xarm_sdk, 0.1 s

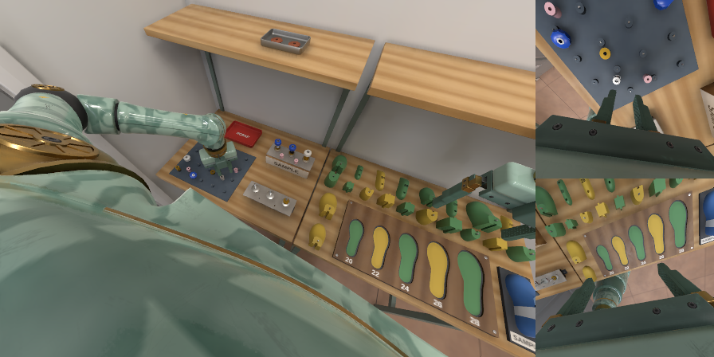R 405 -242 292, 0 0 -100, 0 -100 0, 110. L 318 370 68, 0 0 -100, 80 -60 0, 31. Base. Head 32 59. Camera 94 36 631, 43 27 -86, 54 -84 0
right.set_servo_cartesian([405.3, -242.4, 292.3, -180.0, 0.1, -0.1])
right.set_gripper_position(850)
left.set_servo_cartesian([318.0, 369.8, 68.3, -179.9, 0.0, 52.9])
left.set_gripper_position(239)
base.move(0.0, 0.0, 0.0)
head.move(32.5, 59.3)

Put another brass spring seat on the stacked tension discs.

right.set_servo_cartesian([405.2, -242.3, 292.3, -180.0, 0.0, -0.1])
left.set_servo_cartesian([312.4, 418.3, 54.9, -179.8, 0.0, 61.4])
base.move(0.1, 0.1, 0.0)
